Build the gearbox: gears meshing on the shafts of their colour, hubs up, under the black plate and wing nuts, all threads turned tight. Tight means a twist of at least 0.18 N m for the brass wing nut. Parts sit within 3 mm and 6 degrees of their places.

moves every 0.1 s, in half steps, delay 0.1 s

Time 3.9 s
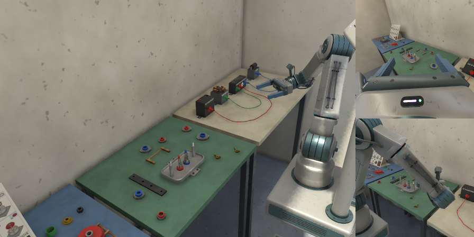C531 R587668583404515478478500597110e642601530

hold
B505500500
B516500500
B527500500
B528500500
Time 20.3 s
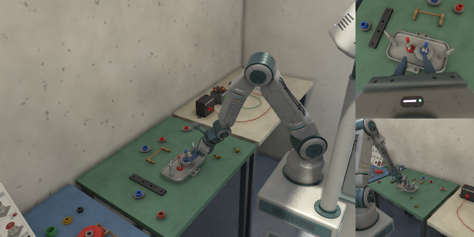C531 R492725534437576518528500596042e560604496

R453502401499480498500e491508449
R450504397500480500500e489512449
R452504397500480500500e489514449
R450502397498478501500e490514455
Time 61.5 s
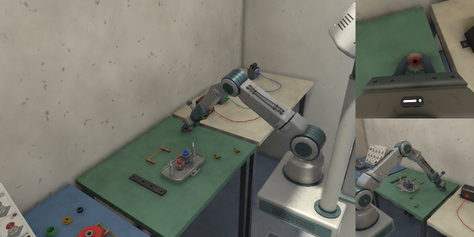C531 R488740630455575549574500567027e547637546

hold
hold
hold
R499488498
R498474494
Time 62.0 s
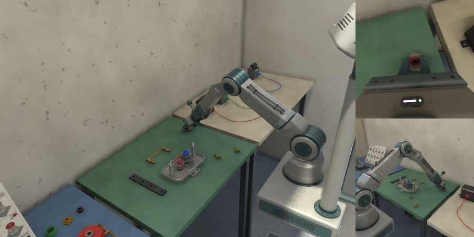C531 R488740630455575549574500567026e547637546

R497454474501496502500
R495444448501494502500
R490446420502490499500
R490456406501490498500
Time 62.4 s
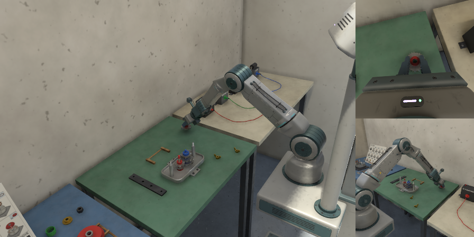C531 R487733625454575548572501569026e550630542

R490464397500490500500
R489468395500488500500
R489470393500486500500
R489474393499488498500
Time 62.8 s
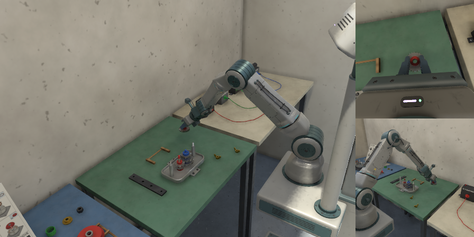C531 R485724604450574545567500574026e548620526

R489476393500488500500
R487478394500486500500
R487478394500486500500
R489478393500488500500
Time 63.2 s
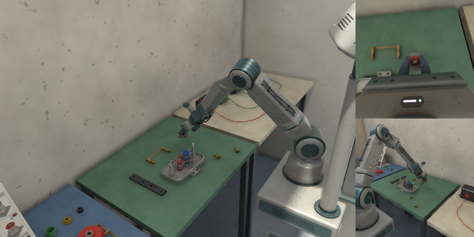C531 R482719582446574540560500580026e550613510

R491480393500488500500
R488482391500488500500
R489482393499488498500
R490484397500490500500
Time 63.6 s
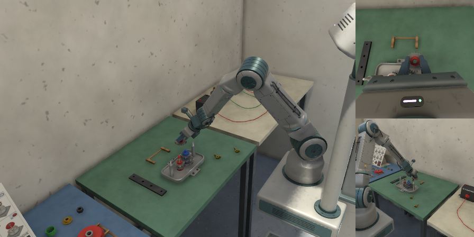C531 R480715560443574535552500585026e554607496

R491488409500492500500
R491492424500492500500
R493498450
R499504471
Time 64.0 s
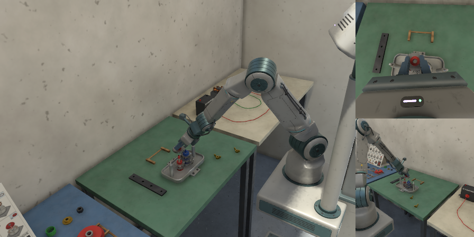C531 R477713541441575531547500588026e558605485

R501504487
hold
R500498500
hold
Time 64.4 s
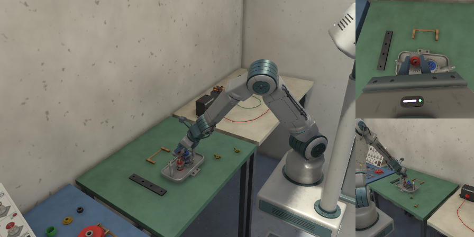C531 R477713537441575531546500589026e558605482

hold
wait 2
R500510500
R502520499
R502532499
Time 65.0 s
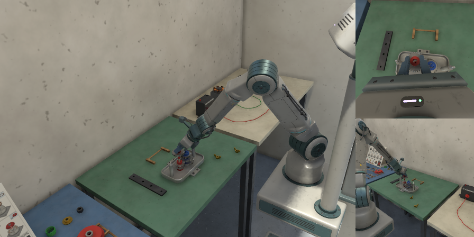C531 R477714537441575531546500589026e558606481

R502536499
R500532500
R500524500
R502520501
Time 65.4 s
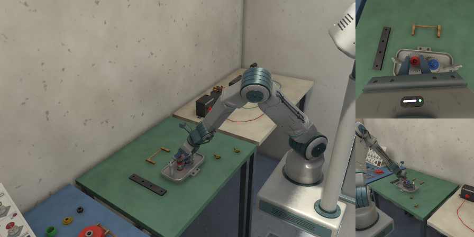C531 R477721537441575531546500589026e552611478

R502520499
R500516500
R500510500
hold
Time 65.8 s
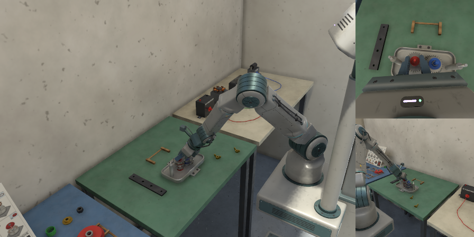C531 R477725537441574531546500589026e549614476

R500502500
hold
hold
hold
R500500500
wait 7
R500500500500500500510
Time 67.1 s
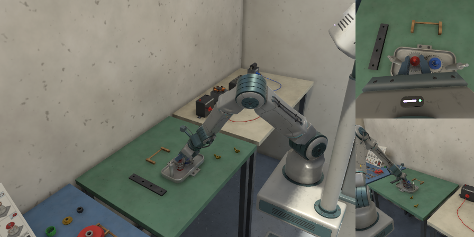C531 R477726537441574531546500589026e548615475

hold
hold
hold
R500496500
R500486500500498500500
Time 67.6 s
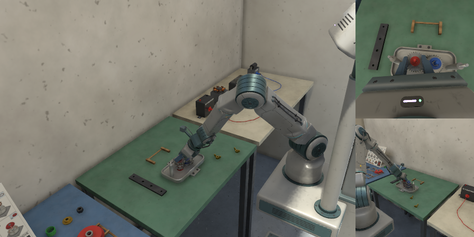C531 R477726537441574531546500589036e548615475

R500476500502492499500
R498466499507478496500
R490460494511464493500
R483460490513458493500
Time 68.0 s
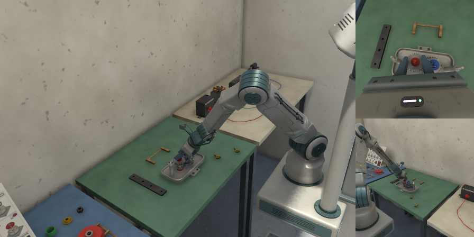C531 R477721536439574528540498592036e552611478

R478464487514456492516
R472472480516452490500
R467478478516450490500
R463484479516446490500e500500533
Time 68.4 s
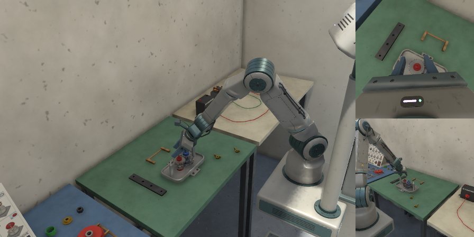C531 R473714533437576516508486599052e557605488

R461490477518444489500e487510514
R462494475519442487500e477516500
R464498474519442487500e472520495
R465500476518442489500e468522496
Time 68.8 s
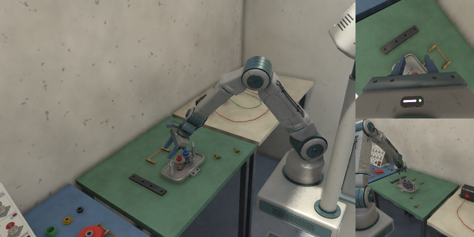C531 R465712529440580502469474591052e556606492

R465504478518442489500
R466504480518442489500
R468504479520442489500
R470506479520444489500
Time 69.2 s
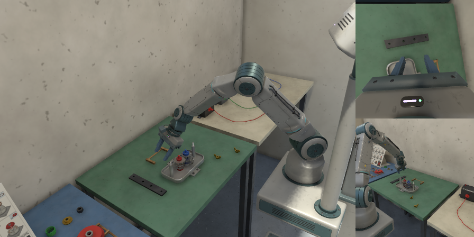C531 R458712524449586490433468566052e549612492

R470508479517444487500
R468510479517444487500
R468512481518442489500
R471516483518442489500
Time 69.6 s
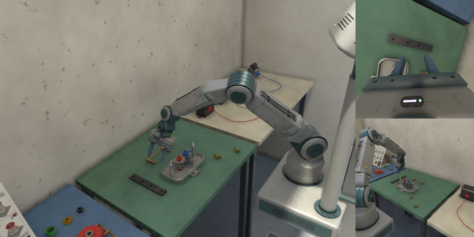C531 R451714520463592484410468529052e541619492

R471518485518444489500
R471522485518444489500
R473526484518444489500
R476532488520444489500
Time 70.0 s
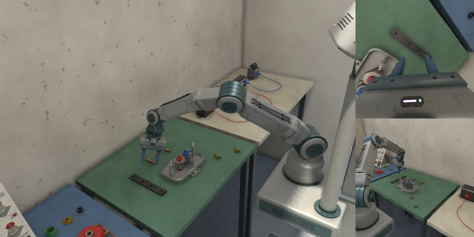C531 R445717516478596484404475486052e533629493

R479536489520444489500e463564493
R481542492518444489500e466566495
R486546495516446490500
R493544498514452490500
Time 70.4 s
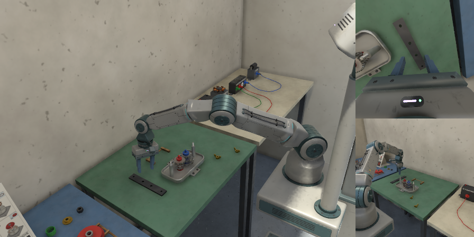C531 R441725514491599492417488446052e526642492

R496538499513460493500
R498528501509474496500
R501518502505484497500
R502506501504492499500
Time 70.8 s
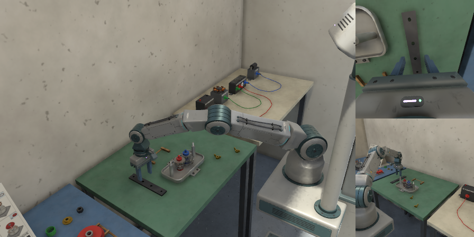C531 R439733513499600499436499424052e522651492

hold
hold
R498500501
hold
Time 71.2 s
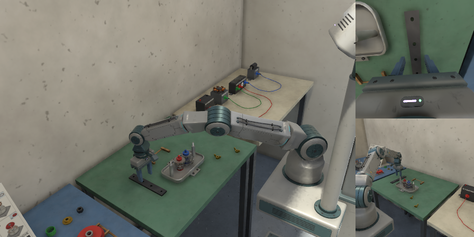C531 R440734514499600501438500421052e522651491

hold
R502502499
R501510498
R501520496498500499500
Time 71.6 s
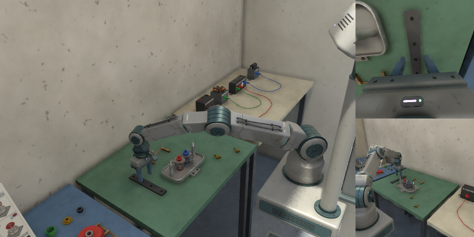C531 R440734514499600501438500421052e522651491

R503532495
R503538497
R503536497
R501530498
